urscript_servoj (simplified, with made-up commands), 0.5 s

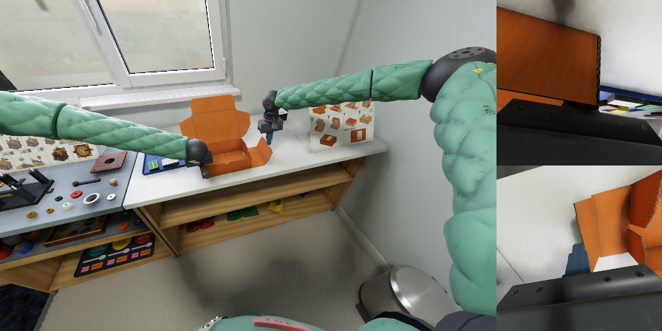R joints 105 33 -118 94 102 -70 40, 840 -150 859, 0 0 -100, -25 97 0, 0. L joints 105 41 -126 121 46 -69 110, 749 188 810, 57 15 -80, -26 97 0, 9. Torso joints 582. Base. Camera 146 -4 1346, 73 -4 -68, -6 -100 0
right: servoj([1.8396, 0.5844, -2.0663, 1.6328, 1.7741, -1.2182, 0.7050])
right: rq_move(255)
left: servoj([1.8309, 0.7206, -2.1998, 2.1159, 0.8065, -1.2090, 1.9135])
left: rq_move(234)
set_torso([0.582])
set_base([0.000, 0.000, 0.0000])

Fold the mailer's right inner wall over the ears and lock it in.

right: servoj([1.7595, 0.6982, -1.9854, 1.5836, 1.9259, -1.1479, 0.5037])
left: servoj([1.8277, 0.7210, -2.1995, 2.1191, 0.7848, -1.2085, 1.9243])
left: rq_move(255)
